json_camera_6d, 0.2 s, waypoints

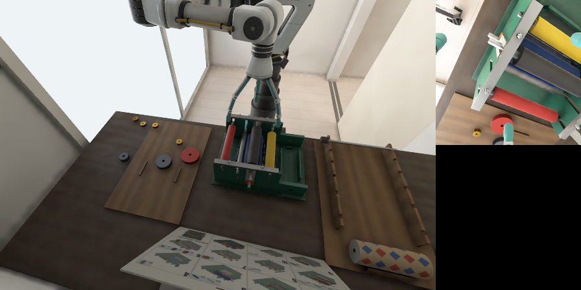R 128 -111 708, 2 73 69, -22 67 -71, 175, tips 0 -95 200, 83 48 199, -83 48 199. Base. Camera 644, -4 -63 -77
{"arm": {"position": [0.128, -0.111, 0.708], "rotation": [0.975, 0.139, -0.172, -0.220, 0.673, -0.706], "gripper": 0.175, "thumb": [0.000, -0.095, 0.200], "index": [0.083, 0.048, 0.199], "middle": [-0.083, 0.048, 0.199]}, "base": [0.000, 0.000, 0.000]}

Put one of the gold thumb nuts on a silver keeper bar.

{"arm": {"position": [0.126, -0.112, 0.708], "rotation": [0.973, 0.145, -0.178, -0.229, 0.672, -0.704], "gripper": 0.175, "thumb": [0.000, -0.093, 0.199], "index": [0.081, 0.047, 0.199], "middle": [-0.081, 0.046, 0.199]}, "base": [0.000, 0.000, 0.000]}
